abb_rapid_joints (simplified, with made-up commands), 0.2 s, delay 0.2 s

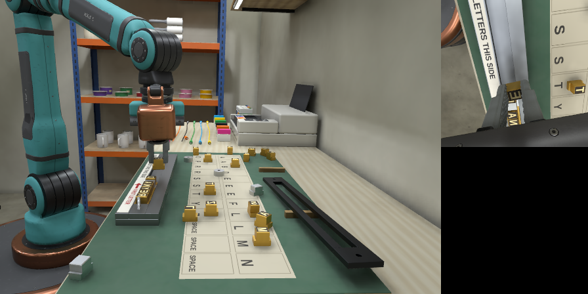R joints 25 -7 120 0 67 44, 510 -210 81, 1 1 -100, 93 35 1, 19. Camera 777 -855 263, -19 96 -22, 98 20 3
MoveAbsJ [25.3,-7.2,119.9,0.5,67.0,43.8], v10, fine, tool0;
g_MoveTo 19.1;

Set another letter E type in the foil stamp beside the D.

MoveAbsJ [26.7,-7.0,121.8,0.0,65.1,48.4], v40, fine, tool0;
g_MoveTo 0.1;
